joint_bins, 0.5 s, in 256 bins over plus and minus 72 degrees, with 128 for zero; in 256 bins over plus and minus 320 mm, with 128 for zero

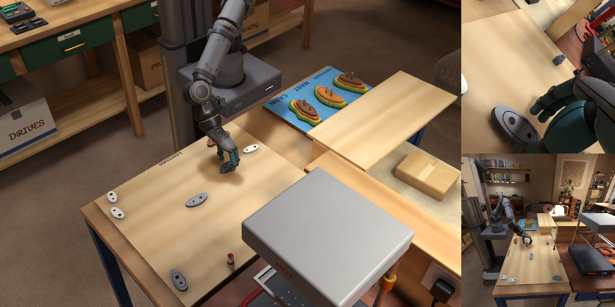R joints 17 33 -43 99 71 52 -93, 432 -317 35, 0 0 -100, 100 -3 0, 37, tips 12 15 104, 18 64 105, 3 64 105. Torso joints 481. Base. Camera 1123 -888 916, -55 47 -69, 66 75 -2

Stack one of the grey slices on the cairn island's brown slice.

129 130 130 129 131 127 125 84 128 130 128 128 126 128 128 126 128 128 128 128 128
